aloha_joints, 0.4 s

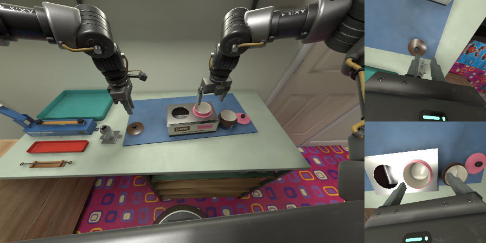R joints 121 23 -116 101 -68 17 -22, 566 -180 180, 17 3 -99, 16 -99 0, 104. L joints 124 20 -119 99 -69 28 -102, 533 178 186, 0 0 -100, -100 -3 0, 28. Torso joints 717. Camera 128 -7 541, 66 -6 -75, -9 -100 0
[2.158, 0.349, -2.079, 1.733, -1.197, 0.497, -1.777, 0.25, 2.116, 0.395, -2.029, 1.758, -1.180, 0.291, -0.385, 0.94, 0.717]

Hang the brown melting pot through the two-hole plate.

[2.159, 0.350, -2.079, 1.732, -1.198, 0.498, -1.778, 0.25, 2.151, 0.479, -2.111, 1.733, -1.175, 0.399, -0.792, 0.94, 0.716]
